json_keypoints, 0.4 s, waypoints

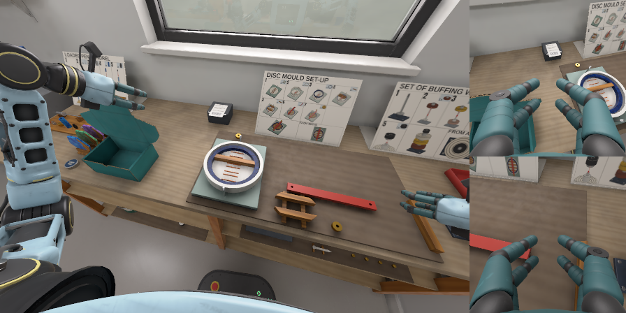R 405 -507 112, 70 7 -71, 9 -100 -1, 29, tips 19 -23 131, 19 23 131, -19 23 131, -19 -23 131. L 521 350 321, 72 -27 -64, -35 -94 0, 24, tips 19 20 131, 19 -20 131, -19 -20 131, -19 20 131. Base. Camera 129 9 558, 65 8 -76, 12 -99 0
{"right": {"points": [321.8, -514.7, 198.0, 403.4, -482.2, 112.6, 407.6, -531.0, 112.1], "thumb": [18.5, -22.5, 131.1], "index": [18.6, 22.7, 131.1], "middle": [-18.6, 22.9, 131.1], "ring": [-18.6, -22.8, 130.9]}, "left": {"points": [434.6, 381.4, 397.6, 513.4, 329.1, 320.6, 528.6, 370.0, 320.7], "thumb": [18.6, 20.1, 131.1], "index": [18.6, -19.8, 131.2], "middle": [-18.6, -20.5, 131.4], "ring": [-18.6, 20.2, 131.4]}, "base": [0.0, 0.0, 0.000]}

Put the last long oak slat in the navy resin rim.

{"right": {"points": [302.3, -580.2, 174.5, 387.6, -565.5, 87.9, 382.1, -613.9, 88.0], "thumb": [18.5, -22.2, 131.3], "ring": [-18.6, -22.9, 130.8]}, "left": {"points": [434.9, 381.4, 397.4, 513.7, 329.2, 320.4, 528.8, 370.1, 320.6], "thumb": [18.6, 20.1, 131.4], "ring": [-18.6, 19.9, 131.5]}, "base": [-0.1, 0.0, 0.000]}
